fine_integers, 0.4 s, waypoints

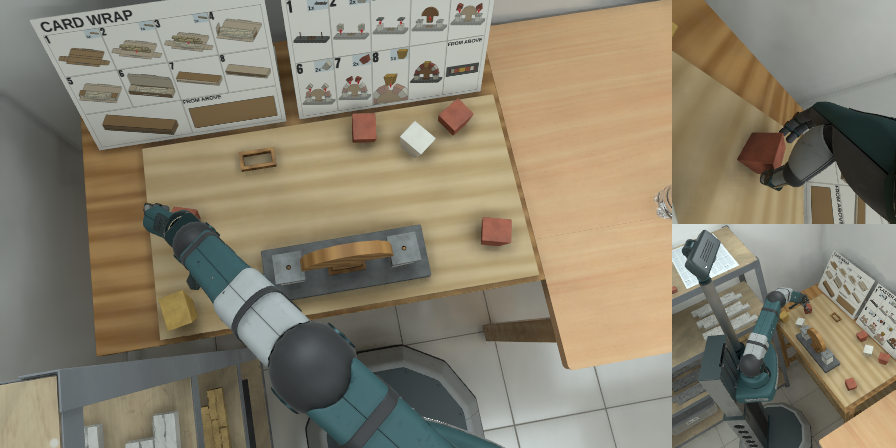R 329 671 65, 35 2 -94, -6 100 0, 59, tips 15 9 125, 21 84 126, 4 82 125. Base. Camera 216 297 1087, 21 7 -98, 35 -94 1
32926,67130,6473,-829,27828,163,5943,1519,870,12466,2127,8376,12557,381,8249,12540,0,0,0

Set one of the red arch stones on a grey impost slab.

32896,67094,4495,-833,27818,195,4724,1520,1330,12466,2126,7585,12558,383,7454,12542,-19,0,1
